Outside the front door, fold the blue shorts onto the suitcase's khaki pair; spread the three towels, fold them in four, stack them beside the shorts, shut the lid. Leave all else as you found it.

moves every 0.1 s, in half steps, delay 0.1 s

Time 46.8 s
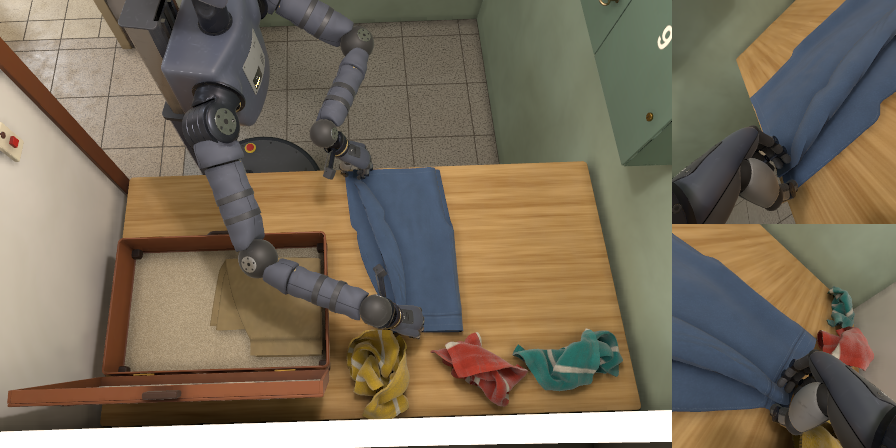C570 R541844308487599500599513502024t515527624i521566625m504566626r488567622l472569610e452800337 L510844415487599500401487501024t515473624i521434626m504434625r487433622l473431609e513797493

R499478502t500485500i499519500m499520500r500512500l501513500 L500480500501502498500t500510500i501488499m500487500r500489500l500490500
R501456506499500497500t500477500i500530499m499528499r500519500l500519500 L503460499501504496500i501487499m500486500e513470499
R505434511500500493500t500474500i500529499m500533498r500524500l500520497 L507440504499504494500i500493500m500493500e523444498
R503430524500500493500t500475499i501523498m501525499r500523500l500518494 L508436513499506494500i500499500m500500499e526438508
R506444545500500493500t500483498i501511499m501513500r500517499l500515493 L513448523499510494500m500503500e526442522
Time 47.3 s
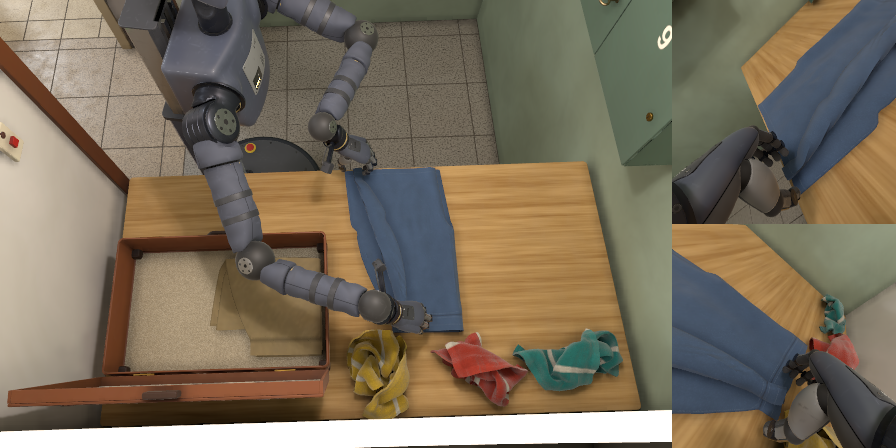C570 R541833310490599500599510502083t515501625i520599625m503599625r488591623l472592608e451798335 L511834415490599500401490504047t515483624i521421625m504420625r487423622l473421609e516790492

R505464564r500510499 L519466532499512494500i500502500e525452538
R508478578501500496500m500499500r500506499 L523480542499514497500e521466551
R508486588m500499500 L524486547499514497500
R508492592501500498500r500502500 L525490548499514497500
R508492592501498498500 L525490548499514497500
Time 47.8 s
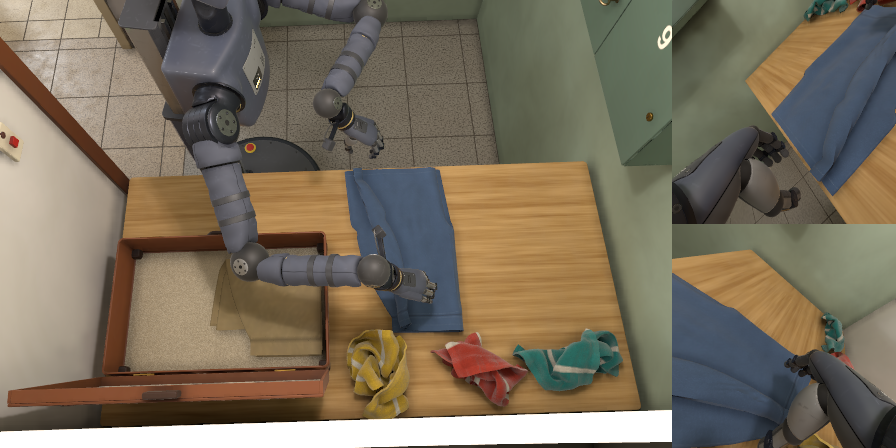C570 R543826329494600499600506502096t515488623i521606624m504606625r488606621l472603603e447799335 L516827425494600501401494516045t515483624i521423625m504423625r487422622l473421609e522779504

R509492590 L525490548499514497500
R509492590501500496500 L524490547499514497500
R508490592 L525492548499514497500
R508490592 L524492550499514497500e499480569
R509490590501500498500 L524492550499514497500e495486569
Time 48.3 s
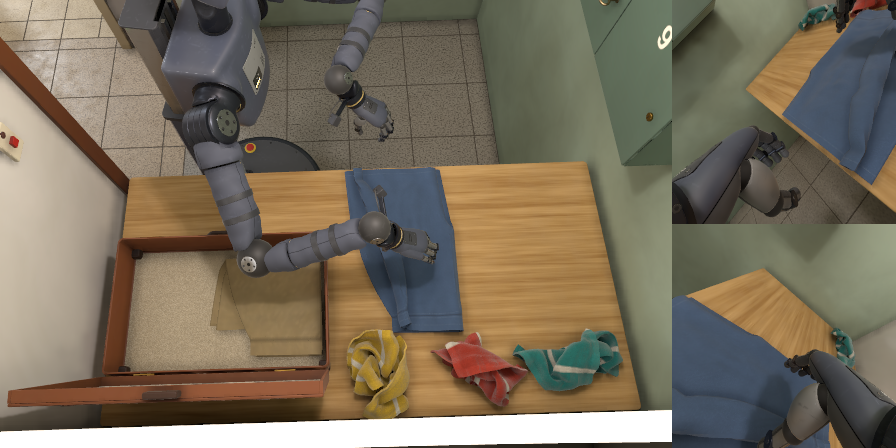C570 R546823354496600500600504502096t515488623i521606624m504606625r487607621l472603603e450804338 L523825438497600501404497529045t515483624i521423625m504423625r487422622l473421609e523777522

R509492590501500496500 L525490548499514497500e489500570
R506492591 L524492547499514497500
R506492591501500498500 L522492549499514497500
R506492591499500497500 L523492552499514497500
R503494592499500497500 L522494553498514499500
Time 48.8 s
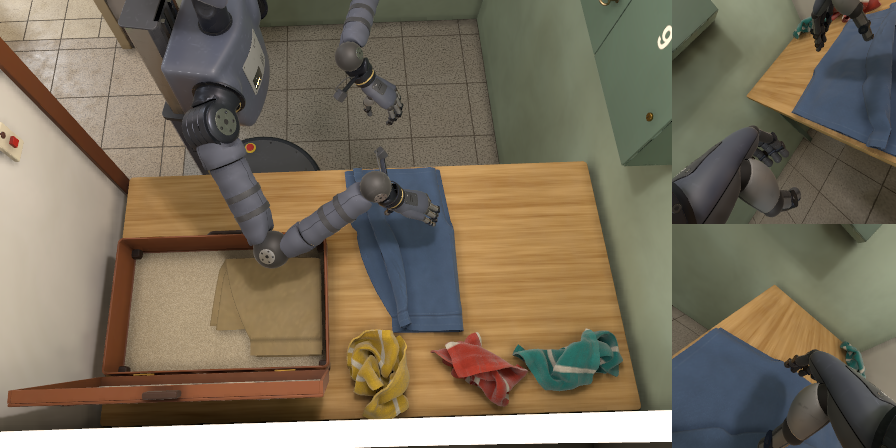C570 R548821378499600500600501502096t515488623i521606624m504606625r487607621l472603603e459809346 L530822452500600500409500541045t515483624i521423625m504423625r487422622l473421609e520775540

R497498590 L518498556500514500500
R492500591 L515500561500516500500
R491502593 L514500562500516500500
R499502497 L497500491500498500500
hold
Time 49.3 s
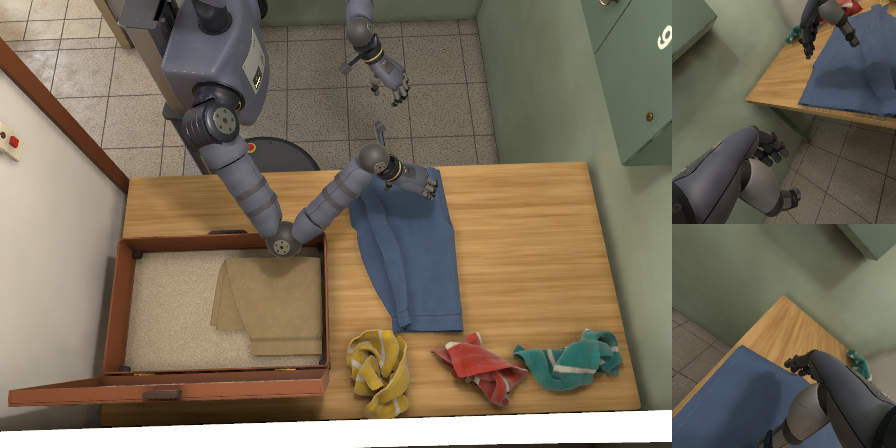C570 R547821394500600499600500502096t515488623i521606624m504606625r488607622l472603603e466812353 L534822467500600500415500552045t515483624i521423625m504423625r487422622l473421609e512773560

R501502498
hold
L499500504
hold
Re500476478
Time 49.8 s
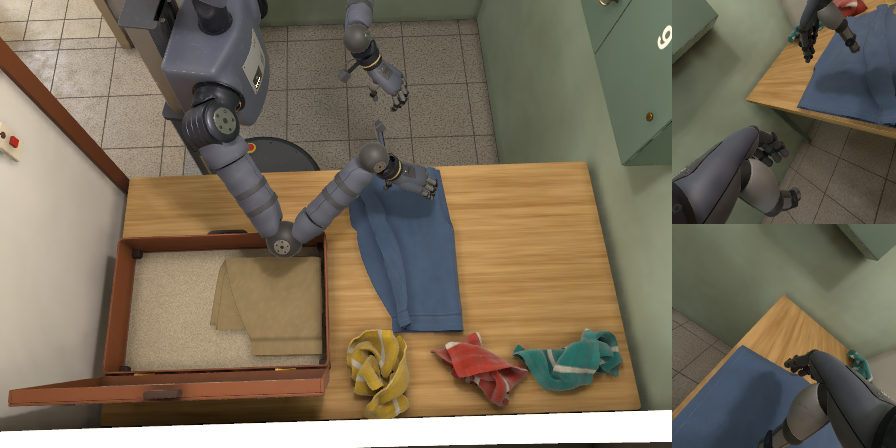C570 R547821394500600500600500502096t515488623i521606624m504606625r488607622l472603603e466812353 L533822461500600500413500549045t515483624i521423625m504423625r487422622l473421609e514774555

Re497450457
Re498438450
Re499438456
Re500438461
Re501436467
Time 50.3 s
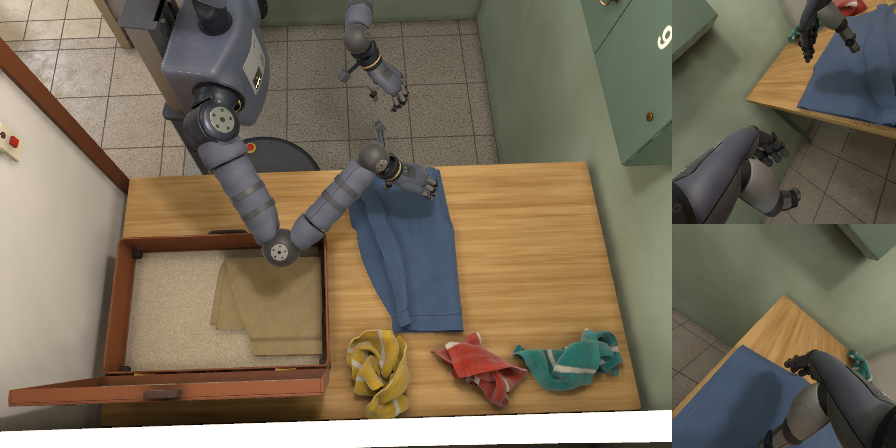C570 R547821394500600499600500502096t515488623i521606624m504606625r488607622l472603603e466801344 L533822461500600500413500549045t515483624i521423625m504423625r487422622l473421609e514774555

Re502438472
Re501442477
Re502440479
Re502440482
Re503446488
